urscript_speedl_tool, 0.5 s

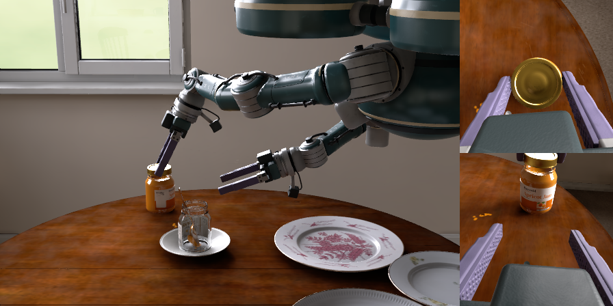R -11 491 1367, -94 35 3, 4 1 100, 80. L -170 450 1373, -43 90 -5, -10 1 100, 60. Camera 560, 0 29 96, 100 0 0

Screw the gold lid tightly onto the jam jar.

speedl(in_tool([0.000, 0.000, 0.000, 0.00, 0.00, 0.00]), a=5) # right
rq_move(0) # right
speedl(in_tool([-0.002, -0.001, 0.007, -0.11, 0.00, 0.23]), a=5) # left
rq_move(94) # left
